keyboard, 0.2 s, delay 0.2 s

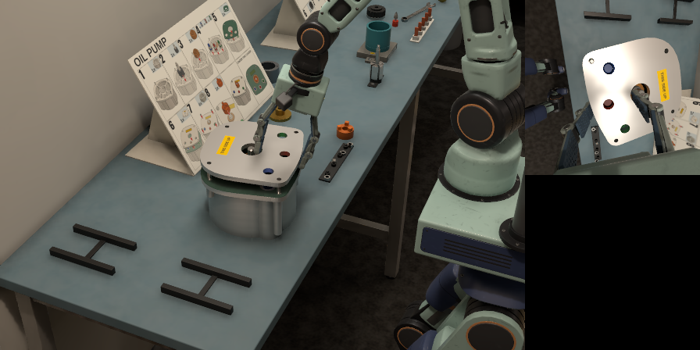R 29 939 1375, -24 97 5, -95 -24 21, 82. Base. Camera 1101, -1 59 81, 100 1 0

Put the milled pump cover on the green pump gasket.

> f3 x11
